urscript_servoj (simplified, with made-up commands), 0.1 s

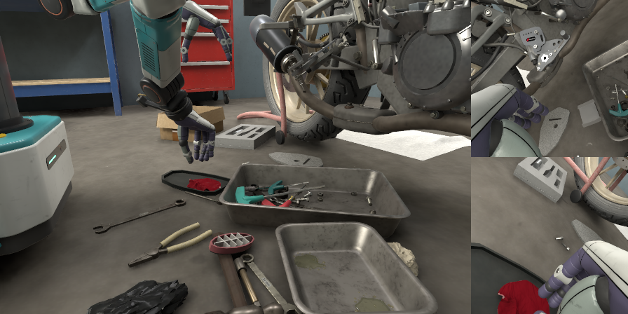R joints 56 8 -105 63 -13 -38 84, 420 95 91, -3 0 -100, 82 57 -3, 14, tips 15 33 122, 22 62 123, 4 61 124, -12 62 120, -28 64 108. L joints 18 34 -28 127 8 -66 28, 480 140 342, 0 0 -100, -97 25 0, 93, tips 15 10 122, 21 -103 119, 4 -105 123, -13 -106 119, -28 -102 98. Torso joints 14. Camera 282 -639 320, 31 90 -30, 94 -33 -2
right: servoj([0.9722, 0.1322, -1.8274, 1.1042, -0.2355, -0.6577, 1.4702])
right: rq_move(217)
right: set_thumb([0.015, 0.033, 0.122])
right: set_index([0.022, 0.062, 0.123])
right: set_middle([0.004, 0.061, 0.124])
right: set_ring([-0.012, 0.062, 0.120])
right: set_little([-0.028, 0.064, 0.108])
left: servoj([0.3101, 0.6006, -0.4860, 2.2105, 0.1352, -1.1518, 0.4956])
left: rq_move(0)
left: set_thumb([0.015, 0.010, 0.122])
left: set_index([0.021, -0.103, 0.119])
left: set_middle([0.004, -0.105, 0.123])
left: set_ring([-0.013, -0.106, 0.119])
left: set_little([-0.028, -0.102, 0.098])
set_torso([0.014])

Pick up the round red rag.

right: servoj([0.9296, 0.0593, -1.8263, 0.9039, -0.3209, -0.5570, 1.5456])
right: rq_move(187)
right: set_thumb([0.015, 0.028, 0.122])
right: set_index([0.021, 0.067, 0.124])
right: set_middle([0.004, 0.067, 0.122])
right: set_ring([-0.012, 0.067, 0.120])
right: set_little([-0.029, 0.069, 0.108])
left: servoj([0.3096, 0.6005, -0.4861, 2.2093, 0.1352, -1.1504, 0.4956])
